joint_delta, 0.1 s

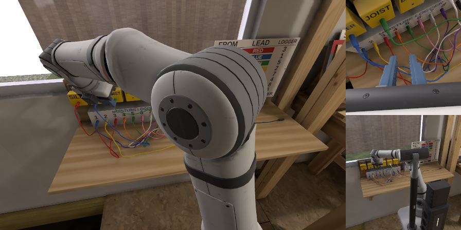R joints -44 11 89 -29 69 73, 513 297 200, 47 -17 -87, -36 -93 0, 20. Torso joints 268. Base. Head -9 38. Camera 9 137 512, 78 -12 -61, -15 -99 0

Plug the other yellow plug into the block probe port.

R521447570490537601500 B500500500
